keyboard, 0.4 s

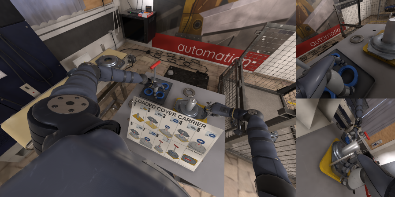R 417 623 327, -6 94 34, -85 -23 48, 18, tips 15 30 124, 23 63 126, 6 64 126, -10 40 66, -22 39 59. L 93 643 510, 23 94 -25, -73 0 -68, 69, tips 15 -6 125, 23 -89 126, 6 -90 125, -10 -41 57, -22 -42 51. Base. Head 38 54. Camera 1356, 0 81 59, 100 0 0

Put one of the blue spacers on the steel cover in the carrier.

R> d34 r54 s15 q1 L> d15 r57 s9 e2 x15 middle 0 -1 0 ring 0 -2 -1
